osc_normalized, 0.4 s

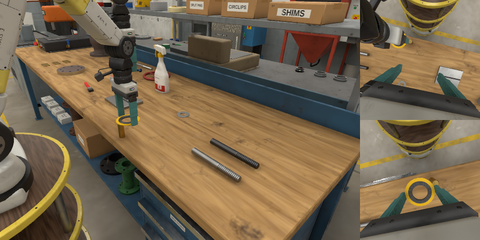R 513 -77 111, 0 0 -100, 0 100 0, 88. L 601 59 268, 0 0 -100, 0 100 0, 110. Camera 142 -822 526, 57 67 -47, 76 -65 0

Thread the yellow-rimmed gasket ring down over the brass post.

[-0.022, 0.173, -0.048, 0.000, 0.000, 0.000, -0.43, -0.005, 0.381, 0.005, 0.000, 0.000, 0.000, -1.00]
